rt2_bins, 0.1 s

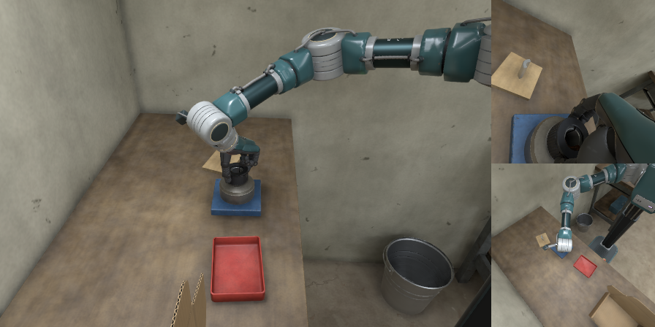R 550 -256 949, -1 1 -100, -59 -81 0, 51, tips 17 13 125, 24 80 126, 6 79 125, -10 40 60, -21 40 55. Base. Camera 521 442 1486, 1 -81 -59, -100 -2 1

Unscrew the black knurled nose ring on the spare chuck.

0 128 128 128 128 129 167 159 127 125 129 128 129 128 128 129 128 128 128 128 128 128 127 128 128 128
